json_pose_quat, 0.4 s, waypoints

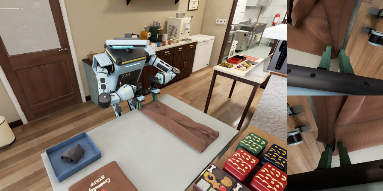R 356 -79 815, 13 1 -99, 99 3 13, 17. L 349 115 815, 13 0 -99, -99 -2 -13, 19. Base. Camera 1290 -801 1649, -66 55 -51, 63 77 0
{"right": {"position": [0.356, -0.079, 0.815], "rotation": [0.043, 0.696, 0.715, 0.050], "gripper": 0.017}, "left": {"position": [0.349, 0.115, 0.815], "rotation": [0.047, -0.713, 0.698, -0.047], "gripper": 0.019}, "base": [0.000, 0.000, 0.000]}

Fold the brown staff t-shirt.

{"right": {"position": [0.359, -0.079, 0.812], "rotation": [0.044, 0.694, 0.717, 0.049], "gripper": 0.009}, "left": {"position": [0.353, 0.116, 0.812], "rotation": [0.052, -0.712, 0.698, -0.050], "gripper": 0.010}}
